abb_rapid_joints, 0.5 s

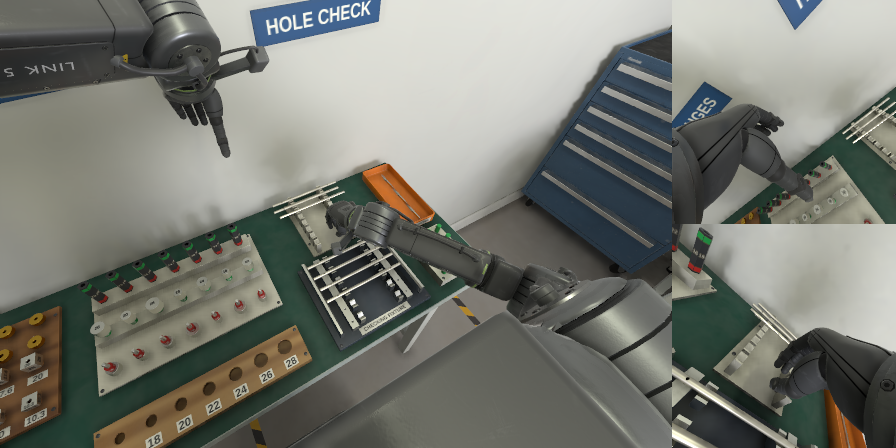R joints 8 44 -28 111 11 -54 43, 512 -251 890, 21 0 -98, 98 2 21, 13, tips 13 27 105, 20 52 105, 6 52 106, -9 34 55, -18 33 50. L joints 120 5 -110 84 -95 69 -99, 562 -65 1197, 0 0 -100, -100 0 0, 81, tips 13 10 103, 18 -89 104, 3 -90 105, -11 -90 102, -24 -88 86. Torso joints 812. Base. Head -29 52. Camera 120 -38 1476, 54 -30 -79, -48 -88 0
T_ROB_R: MoveAbsJ [7.8,44.1,-28.2,110.9,11.2,-53.9,42.9], vmax, fine, tool0;
T_ROB_R: g_MoveTo 13.0;
T_ROB_R: Set_thumb [12.8,26.6,104.6];
T_ROB_R: Set_index [19.6,52.3,105.5];
T_ROB_R: Set_middle [5.5,52.3,105.7];
T_ROB_R: Set_ring [-8.6,33.9,55.3];
T_ROB_R: Set_little [-18.3,32.8,49.8];
T_ROB_L: MoveAbsJ [120.3,5.5,-110.1,84.4,-95.1,68.8,-98.9], vmax, fine, tool0;
T_ROB_L: g_MoveTo 80.6;
T_ROB_L: Set_thumb [12.7,10.3,103.3];
T_ROB_L: Set_index [17.7,-89.0,104.2];
T_ROB_L: Set_middle [3.3,-89.5,105.2];
T_ROB_L: Set_ring [-10.5,-90.1,102.1];
T_ROB_L: Set_little [-23.7,-87.9,85.7];
Set_torso [812.2];
Set_base [0.0,0.0,0.0];
Set_head [-28.6,51.6];

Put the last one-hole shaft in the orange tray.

T_ROB_R: MoveAbsJ [27.3,33.3,-33.4,84.8,17.5,-47.4,32.1], vmax, fine, tool0;
T_ROB_R: g_MoveTo 13.2;
T_ROB_R: Set_thumb [12.9,26.6,104.6];
T_ROB_R: Set_ring [-8.7,34.2,55.2];
T_ROB_R: Set_little [-17.5,32.9,49.4];
T_ROB_L: MoveAbsJ [120.4,5.5,-110.1,84.6,-95.0,68.9,-98.7], vmax, fine, tool0;
Set_base [-0.1,-0.1,0.0];
